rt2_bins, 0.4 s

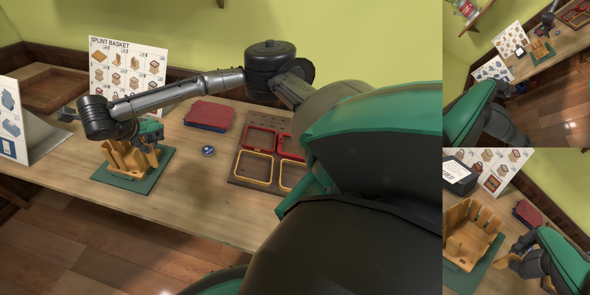R 486 -169 162, 0 -2 -100, 55 -84 2, 3, tips 16 39 125, 24 56 126, 7 57 125, -10 43 56, -22 42 51. L 361 456 488, 0 1 -100, -66 75 1, 96, tips 15 12 123, 21 -106 124, 4 -106 125, -13 -107 122, -28 -104 102. Base. Head -44 45. Camera 85 -57 567, 47 -49 -73, -69 -72 4

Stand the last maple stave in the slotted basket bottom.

0 157 169 119 128 127 130 255 128 128 128 128 128 128 128 128 128 128 128 128 128 128 128 128 128 128 128 128 128 0 128 128 128 128 128 128 128 128 128 128 128 128 128 128 128 128 128 128 128 128
